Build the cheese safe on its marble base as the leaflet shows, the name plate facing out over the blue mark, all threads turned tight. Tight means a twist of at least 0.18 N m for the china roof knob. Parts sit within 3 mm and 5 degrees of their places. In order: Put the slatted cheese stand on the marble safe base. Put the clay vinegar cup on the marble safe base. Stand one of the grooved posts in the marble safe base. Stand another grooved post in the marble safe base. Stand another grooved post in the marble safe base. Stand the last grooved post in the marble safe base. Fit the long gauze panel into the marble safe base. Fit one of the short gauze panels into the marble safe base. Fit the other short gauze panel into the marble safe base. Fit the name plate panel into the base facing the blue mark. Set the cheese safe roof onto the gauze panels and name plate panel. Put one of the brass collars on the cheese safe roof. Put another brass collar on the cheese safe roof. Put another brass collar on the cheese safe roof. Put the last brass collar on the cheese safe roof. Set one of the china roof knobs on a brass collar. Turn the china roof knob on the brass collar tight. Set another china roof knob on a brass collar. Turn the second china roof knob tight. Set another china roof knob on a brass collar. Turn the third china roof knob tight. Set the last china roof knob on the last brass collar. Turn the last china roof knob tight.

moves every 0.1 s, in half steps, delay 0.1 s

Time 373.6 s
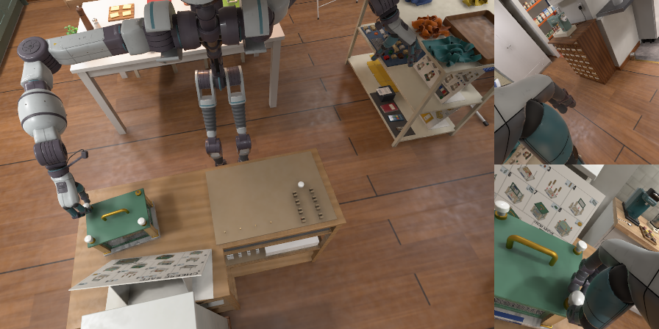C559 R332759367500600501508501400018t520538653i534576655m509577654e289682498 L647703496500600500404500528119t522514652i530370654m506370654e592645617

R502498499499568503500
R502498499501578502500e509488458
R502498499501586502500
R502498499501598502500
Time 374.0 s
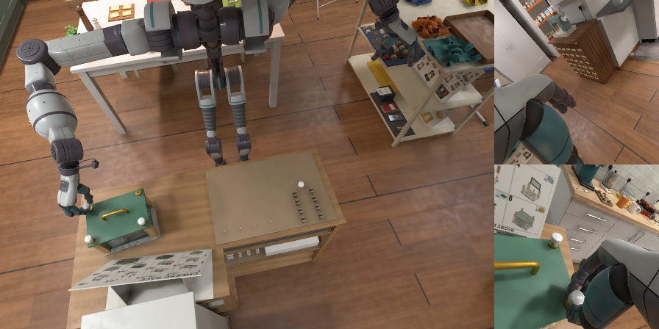C559 R332759367501600501457502410018t522538653i534577655m509577654e290681493 L647703496500600500404500528119t522514652i530370654m506370654e592645616

R502498499502606504500
R501498497503610505500e545484391
R501498497503610505500
R501498497503610505500e556490395
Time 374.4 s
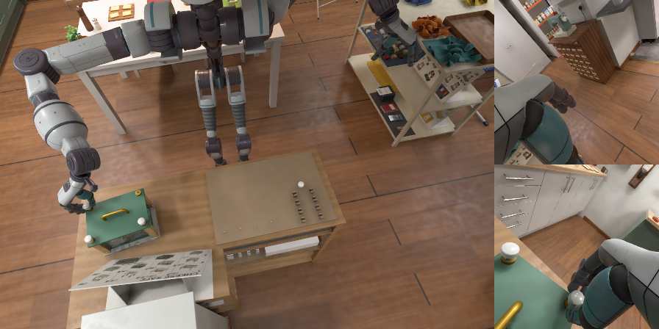C559 R332759367502600500406502466018t522537653i534576655m509577654e296679476 L648703496500600500404500528119t522514652i530370654m506370654e592645616

R501498497504610503500
R501498497504612503500e558504412
R501498497504608503500
R501498497504574503500
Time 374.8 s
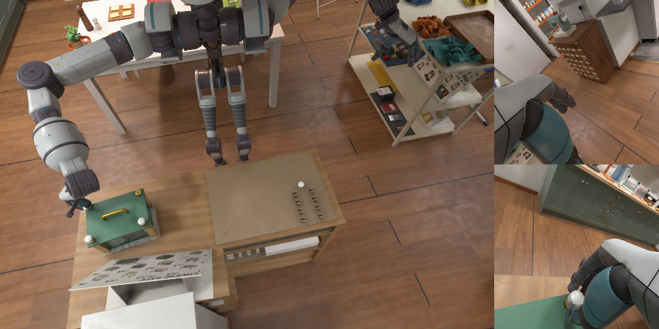C559 R332759367501600499410501544018t522538653i534576655m509577654e307679457 L648703496500600500404500528119t522514652i530370654m506370654e592645616

hold
R499496498503506501500
hold
Rt503511497i499493498m499496499
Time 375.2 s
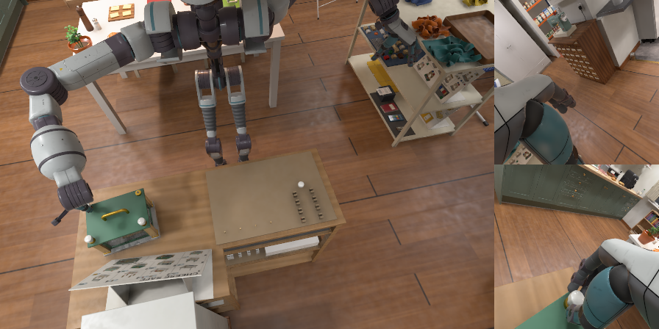C559 R332759367500600501423500563018t521538653i534576655m509577654e311680450 L647703496500600500404500528119t522514652i530370654m506370654e592645616

R500498500t501505499i500497499m500498499
R500498500500498500500t500499500i500501500m501500500
R500498500499490498500m501501500
R500498500499480498500t500499500
R500498500500452500500t500499500i500501500m500501500e480488527
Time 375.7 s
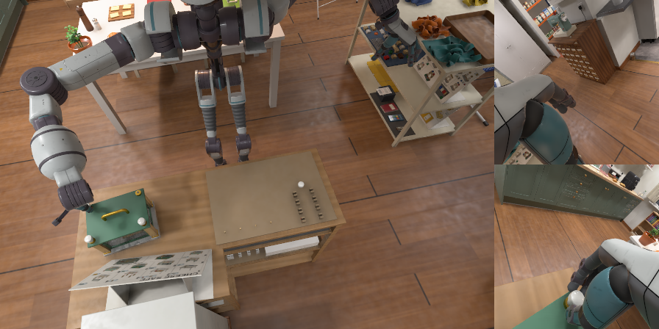C559 R332759367501600501421500561021t521536653i534578655m509578655e311680451 L648703496500600500404500528119t522514652i530370654m506370654e592645617

R501500502500420500500t500498500i500502500m500502500
R501500502500402500500t500494500i500507500m499506500e454488566
R499500503499396498500t500495500i500506499m499507499
R501498502499396498500t500497500m500504500
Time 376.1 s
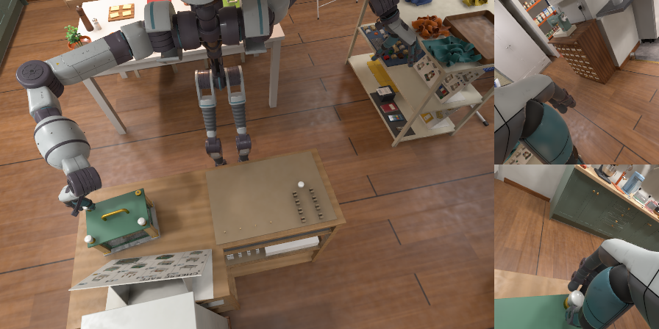C559 R332759367500600502401500515027t521534653i534581655m509581655e305678459 L648703496500600500404500528119t522514652i530370654m506370654e592645616

R499500503497398499500e448504599
R499500503496398497500t500501500
R499500503498398496500
R499500503498400496500
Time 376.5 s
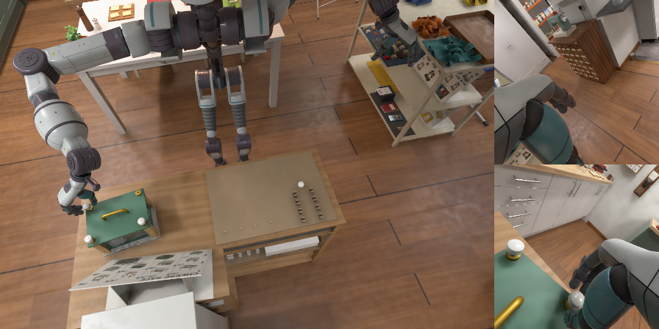C559 R332759367499600503418501442034t521531653i534585654m509585655e295679478 L647703496500600500404500528119t522514652i530370654m506370654e592645617

R499500503498406496500
R498500501496416495500
R497500499496426495500
R497500499498434496500
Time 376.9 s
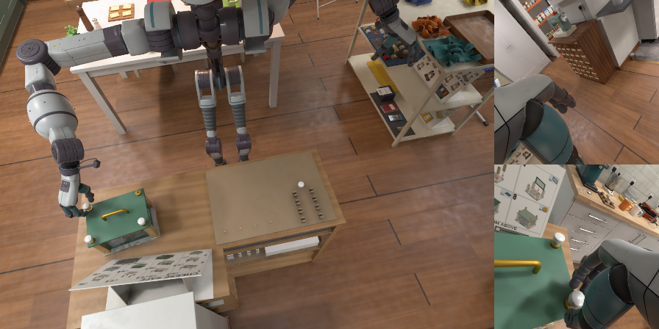C559 R332758367498600502474502404033t521531653i534585654m509585655e290681494 L647703496500600500404500528119t522514652i530370654m506370654e592645617

R498500501500436496500
R498500501500438496500
R497500499500440496500
R497500499501440497500
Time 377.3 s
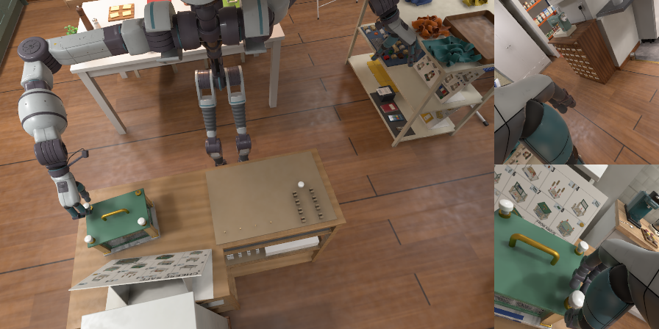C559 R332758367498600501522502402033t521531653i534585654m509585655e289682498 L648703496500600500404500528119t522514652i530370654m506370654e592645617

R499500498499440498500e504494476
R499500498501438497500
R498498496501436497500
R499500498501430497500
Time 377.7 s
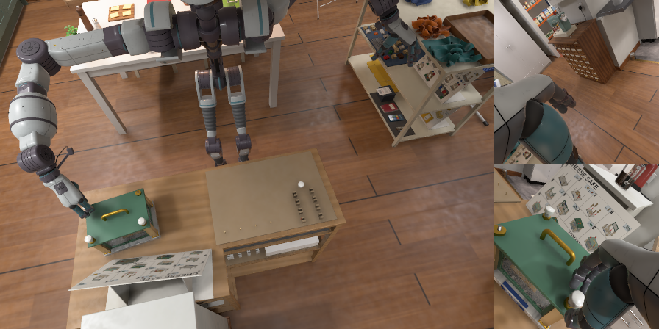C559 R331758367498600500562501421033t521531653i534585654m509585655e290681494 L647703496500600500404500528119t522514652i530370654m506370654e592645616

R500500500504422498500e523492433
R502500499504412498500
R501500497502404499500
R501502497504400498500e551498393
